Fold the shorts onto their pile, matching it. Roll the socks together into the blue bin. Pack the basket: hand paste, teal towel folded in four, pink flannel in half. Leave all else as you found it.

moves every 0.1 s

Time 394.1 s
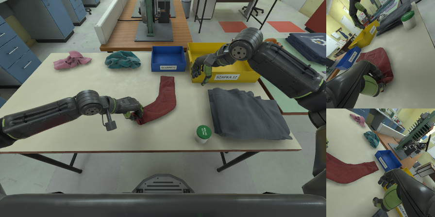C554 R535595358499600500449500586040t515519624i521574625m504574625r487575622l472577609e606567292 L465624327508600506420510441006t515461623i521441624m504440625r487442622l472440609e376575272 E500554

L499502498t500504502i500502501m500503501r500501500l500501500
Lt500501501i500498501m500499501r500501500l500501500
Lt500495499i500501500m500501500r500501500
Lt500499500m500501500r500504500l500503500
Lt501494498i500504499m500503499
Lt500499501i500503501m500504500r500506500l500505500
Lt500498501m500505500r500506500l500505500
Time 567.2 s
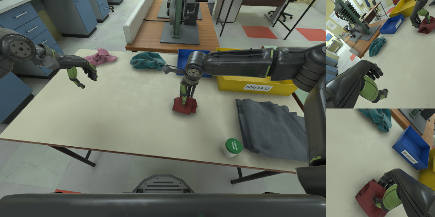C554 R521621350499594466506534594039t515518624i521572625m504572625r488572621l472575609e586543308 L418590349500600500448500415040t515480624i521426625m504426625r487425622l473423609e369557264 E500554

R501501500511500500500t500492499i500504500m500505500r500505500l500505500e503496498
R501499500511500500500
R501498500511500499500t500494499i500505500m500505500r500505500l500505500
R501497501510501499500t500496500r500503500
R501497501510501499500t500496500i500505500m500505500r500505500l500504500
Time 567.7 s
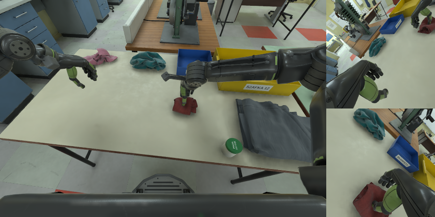C554 R521620352499599486506514599053t515510623i521578625m504578625r488578621l472581609e587541307 L418590349500600500448500415040t515480624i521426625m504426625r487425622l473423609e369557264 E500554

R501497500510500500500t500497501r500503500
R501497500510499500500t500496501i500504500m500504500r500505500l500504500
R501497500509500499500t500498501r500503500
R501496500509500499500t500497500i500505500m500504500r500504500l501504500
R501496500510500499500r500503500
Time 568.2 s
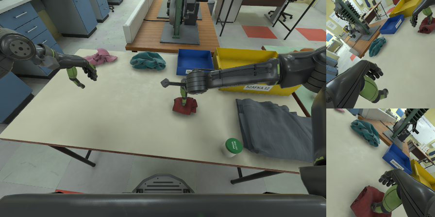C554 R521619353500600504506496600063t515506624i521584625m504584625r488584621l472587609e589542307 L418590349500600500448500415040t515480624i521426625m504426625r487425622l473423609e369557264 E500554

R501497499509500499500t500499500l500502500
R501498499506500500500l500501500e500499500
Rt500501500
Rt500502500
Rt500503500
hold
Rt500503500
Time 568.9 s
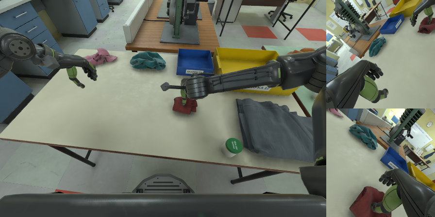C554 R521618353501599511506489599062t515508624i521586625m504585625r488586621l473588609e589542307 L418590349500600500448500415040t515480624i521426625m504426625r487425622l473423609e369557264 E500554

R501500499
hold
Rt500502500
hold
Rt500502501
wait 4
R501491499t500495499i500504500m500504500r500504500l500502500
R501481498t500491499i500507500m500507500r500507500l500505499
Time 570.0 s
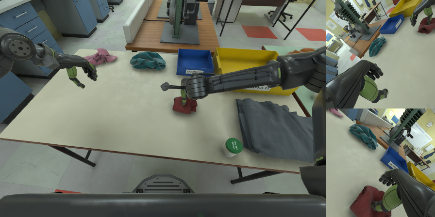C554 R521617353501599511506489599062t515509625i521586625m504586625r488586621l473589609e589541306 L418590349500600500448500415040t515480624i521426625m504426625r487425622l473423609e369557264 E500554

R501476497500500500500t500481498i499511500m500515500r500514500l500511496
R502477496t500486499i500510500r500511500l500510496
R505479492499500500500t500492500i500508500r500508500
R509480489498500500500t500499501e510485491
R513483487497500500500
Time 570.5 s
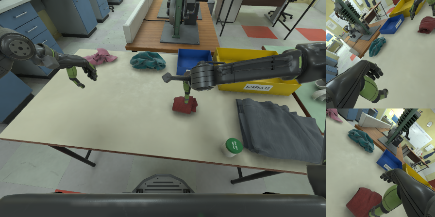C554 R523605350501600509506491599093t515492624i521600625m504600625r488601622l472600605e593535303 L418590349500600500448500415040t515480624i521426625m504426625r487425622l473423609e369557264 E500554

R514487486
R509493490t500501500
hold
hold
hold
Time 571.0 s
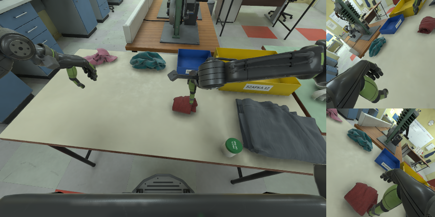C554 R527602347501600507506493600092t515493624i521600625m504600625r488601622l472600605e597533300 L418590349500600500448500415040t515480624i521426625m504426625r487425622l473423609e369557264 E500554

hold
R496505498501501500500t500497500i500503500m500503501r500503500l500502499
R491512496503502500500
R489516496505503500500m500502500
R489518496505503500500
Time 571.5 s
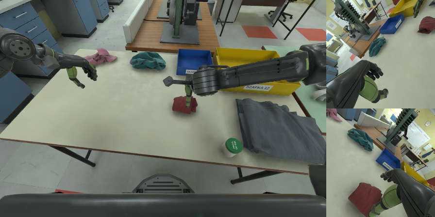C554 R523607346501599511508489599096t515490624i521604625m504603626r487604622l472602604e593536303 L418590349500600500448500415040t515480624i521426625m504426625r487425622l473423609e369557264 E500554

R492519497505503500500
R496520497504502500500e490513508
R499521498503501500500e493512506
R501521499e493511505
R501519499e497513503
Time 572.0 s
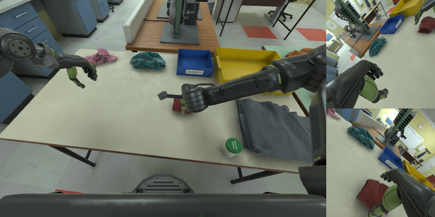C554 R521618345502598517511483598096t515491624i521603625m504603625r487604622l472602604e587543308 L418590349500600500448500415040t515480624i521426625m504426625r487425622l473423609e369557264 E500554

R501516499e498512502
R501510499
R501502500
R501500499
hold
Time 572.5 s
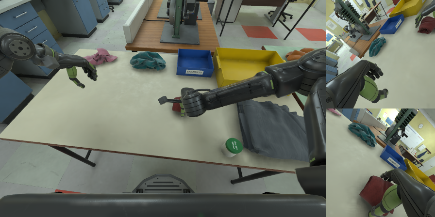C554 R521623345502598517511483598096t515491624i521603625m504603625r487604622l472602604e587546308 L418590349500600500448500415040t515480624i521426625m504426625r487425622l473423609e369557264 E500554

hold
hold
hold
R501498499
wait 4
R500500499t500502501i500497501m500498500r500498500l500499501
R500501499t500505501i500495500m500495500r500495500l500497502
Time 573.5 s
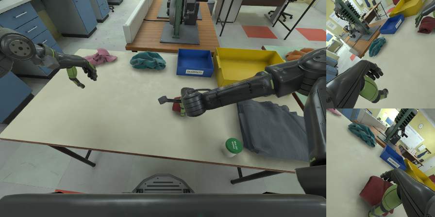C554 R521623345502599517511483598096t515491624i521602625m504602625r488603622l472601604e587546308 L418590349500600500448500415040t515480624i521426625m504426625r487425622l473423609e369557264 E500554

Rt500507502i500497501m500499500
R501500500t500503500i500498500m500497500
Rt500502500m500499500r500495500l500497502
R501499499t500506501i500497500m500497500
Rt500501500i500501500m500499500l500498501
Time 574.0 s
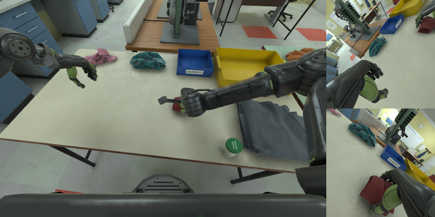C554 R521623345502599517511483598084t515499625i521598626m504598625r488595622l472596607e586546308 L418590349500600500448500415040t515480624i521426625m504426625r487425622l473423609e369557264 E500554

Rt500504501i500498500m500498500r500498500l500499501
Rt500497499i500501500m500499500
Rt500502500i500498500m500498500
Rt500505500i500497500m500498500r500499500l500499500
Rm500498500
Rt500506500i500497500m500498500r500498500l500499501
R501500499t500504500i500498500m500497500r500497500l500499501
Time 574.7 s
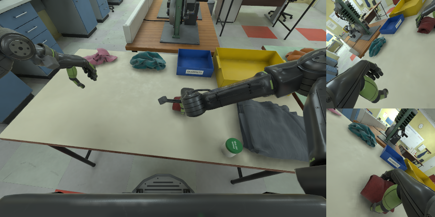C554 R521623345502598517511483598075t515504625i521594626m504595625r488593622l472594607e586546308 L418590349500600500448500415040t515480624i521426625m504426625r487425622l473423609e369557264 E500554

Rt500504500i500497500m500497500l500498501
Rt500503500i500497500m500497500r500497500l500497501
Rt500503500i500497500m500497500r500497500l500497501
Rt500503500i500497500m500497500r500497500l500498501
R501500500t500503500m500497500r500497500l500498501
Rt500503500i500498500m500497500r500497500l500497501
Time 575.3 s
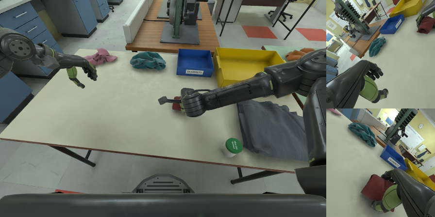C554 R521624345502599517511483598065t515509625i521589626m504589625r488587622l472590609e586547308 L418590349500600500448500415040t515480624i521426625m504426625r487425622l473423609e369557264 E500554

Rt500503500i500498500
Rt500503500i500497500m500497500r500497500l500497500
Rt500503499
Rt500504499i500497500m500497500r500497500l500498500
Rt500504499i500496499m500497500r500496500l500497500
R501500499t500505499i500495499m500495499r500495500l500496500
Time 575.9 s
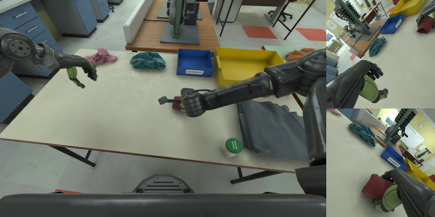C554 R521624345502599517511483598055t515514624i521584626m504585625r488583622l472585610e586547308 L418590349500600500448500415040t515480624i521426625m504426625r487425622l473423609e369557264 E500554

Rt500505499i500495499m500494499r500495500l500495500
Rt500506500i500495500m500494500r500495500l500495500
Rt500506500i500495500m500495500r500495500l500495500
Rt500505500i500495500m500496500r500495500l500495500
Rt500505499i500495500m500496500r500495500l500495500
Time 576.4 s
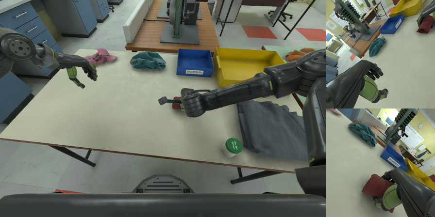C554 R521624345502599517511483598041t516521624i521577625m504577625r488576622l472577609e586547308 L418590349500600500448500415040t515480624i521426625m504426625r487425622l473423609e369557264 E500554

R500500500t500505499i500496500m500496500r500495500l500496500
Rt500505499i500496500m500496500r500496500l500496500
Rt500504500i500497500m500496500r500496500l500497500
R501499499t500502500l500497500
Rr500497500l500497500
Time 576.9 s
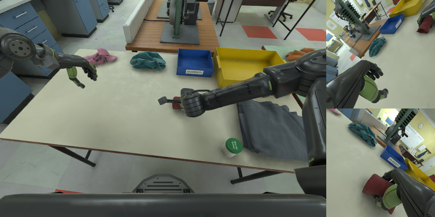C554 R521624345502598517511483598031t516525624i521572625m504572625r488570622l472571609e586547308 L418590349500600500448500415040t515480624i521426625m504426625r487425622l473423609e369557264 E500554

Rt499500500m500498500r500497500l500497500
Rr500497500
Rt499499500
hold
Rl500499500
Rt500502500i500498500
Rt500507499i500496499m500498500r500499500
hold
Rt500507499m500498500r500498500
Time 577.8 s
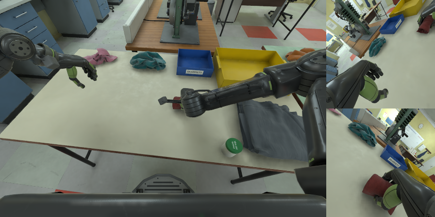C554 R521624345502598517511483598027t515527623i521569625m505569625r488567622l472568610e586547308 L418590349500600500448500415040t515480624i521426625m504426625r487425622l473423609e369557264 E500554

Ri500497500m500498500l500499500
Rt500505499
Ri500497500m500498500r500498500l500498500
Rt500505499m500498499r500497500
Ri500497499l500498500
Rm500498500
hold
Ri500498500
hold
Rt500505499i500497500m500498499
Rr500498499l500499500
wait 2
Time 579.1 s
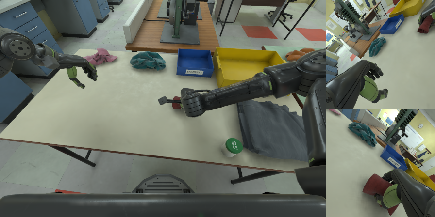C554 R521624345502598517511483598020t516531623i521566625m505565625r487563622l472564610e586547308 L418590349500600500448500415040t515480624i521426625m504426625r487425622l473423609e369557264 E500554

hold
hold
Ri500497499
Rt500505499
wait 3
Rm500498500r500498500
Ri500497500
hold
Rl500499500
Rt500505499
R501496499m500498499r500498500
R501487499i500496499
R501479500t500506499
R501475500l500499500e503483497
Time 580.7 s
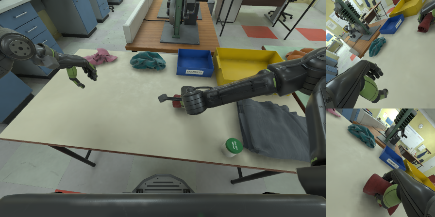C554 R521619346502598517511483598018t516531623i521565625m505565624r487561622l472563610e587544308 L418590349500600500448500415040t515480624i521426625m504426625r487425622l473423609e369557264 E500554

R501473501e501481497
R502473503500501500500m500498500
R504473506500502500500
R506474508500503500500
R507475511500503500500t500506499m500498500r500498500
